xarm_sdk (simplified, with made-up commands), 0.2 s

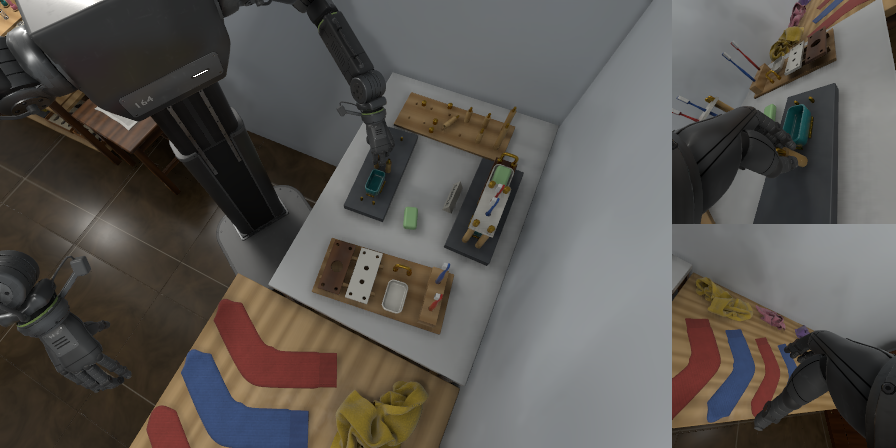R 470 -320 336, 0 0 -100, 100 0 0, 81, tips 13 -10 103, 18 89 104, 3 90 105, -11 90 102, -24 88 86. L 275 366 71, 3 1 -100, -96 27 -3, 8, tips 12 -27 105, 20 -46 105, 5 -50 106, -9 -36 47, -18 -35 43. Base. Camera 748 12 978, -37 15 -92, 54 84 -8
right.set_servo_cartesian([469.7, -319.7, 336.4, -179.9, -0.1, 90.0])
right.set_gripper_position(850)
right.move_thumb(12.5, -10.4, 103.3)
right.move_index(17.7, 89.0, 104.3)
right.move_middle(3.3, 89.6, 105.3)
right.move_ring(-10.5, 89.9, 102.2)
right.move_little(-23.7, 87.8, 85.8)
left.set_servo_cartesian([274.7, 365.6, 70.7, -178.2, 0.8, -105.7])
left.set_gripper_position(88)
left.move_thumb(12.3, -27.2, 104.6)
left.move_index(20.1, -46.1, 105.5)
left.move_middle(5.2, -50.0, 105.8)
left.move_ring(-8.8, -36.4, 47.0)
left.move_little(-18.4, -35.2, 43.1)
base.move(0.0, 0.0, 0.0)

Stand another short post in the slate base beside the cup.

right.set_servo_cartesian([469.6, -319.7, 336.4, -179.9, -0.1, 90.0])
left.set_servo_cartesian([274.6, 365.9, 64.8, -178.2, 0.8, -105.7])
left.set_gripper_position(0)
left.move_thumb(12.4, -35.8, 102.6)
left.move_index(19.9, -45.1, 105.2)
left.move_middle(4.9, -41.2, 101.6)
left.move_ring(-9.1, -35.8, 46.5)
left.move_little(-18.1, -35.2, 43.2)
base.move(0.0, -0.1, 0.0)
